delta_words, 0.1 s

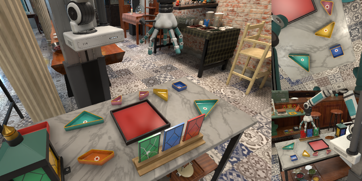R 122 220 695, -1 100 0, 78 1 63, 153, tips 0 -84 147, 113 -37 129, 50 68 147, -50 68 147, -113 -37 129. Camera 540, -2 55 83, 100 4 0

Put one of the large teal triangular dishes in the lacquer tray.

R right 29 near 4 tipnear 1 ccw 7 tipleft 1 close 17t500510500i500500500m494492500r506492500l500500500
